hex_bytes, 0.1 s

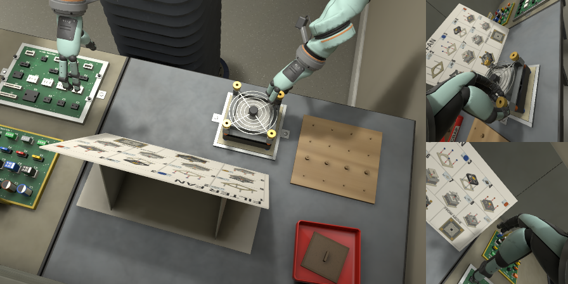R -263 689 460, 0 100 0, -26 0 -97, 81, tips 13 -10 103, 18 89 104, 3 90 105. L 157 838 480, 2 100 0, 79 -2 61, 20, tips 13 -23 104, 21 -56 105, 5 -56 105. Base. Camera 933, 0 92 39, 100 0 0

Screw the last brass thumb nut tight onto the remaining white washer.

8008058028008008000008008008008008008008008008008127F58077FA8055FBBF18008008007F37F8800800800800800800800
